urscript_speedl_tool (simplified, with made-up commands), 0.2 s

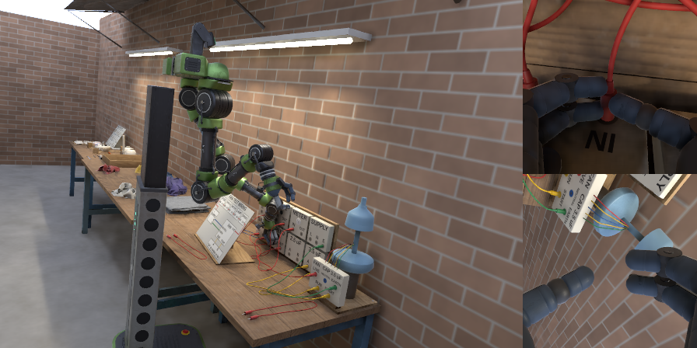R 168 388 1496, 70 66 28, 20 -55 81, 25, tips 0 -21 130, 12 20 131, -12 20 131. L 148 761 2015, 18 98 -8, -48 16 86, 2, tips 0 8 126, 12 -10 131, -12 -11 131. Base. Camera 808, 2 19 98, 99 -13 0

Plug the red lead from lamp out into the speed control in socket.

right: speedl(in_tool([0.000, 0.000, 0.000, 0.00, 0.00, 0.00]), a=5)
right: rq_move(205)
right: set_thumb([0.000, 0.000, 0.000])
right: set_index([0.000, 0.000, 0.000])
right: set_middle([0.000, 0.000, 0.000])
left: speedl(in_tool([0.040, -0.002, 0.008, 0.00, 0.00, 0.00]), a=5)
left: rq_move(255)
left: set_thumb([0.000, 0.064, 0.054])
left: set_index([0.000, -0.061, 0.040])
left: set_middle([0.000, -0.061, 0.040])
set_base([0.002, 0.000, 0.00])
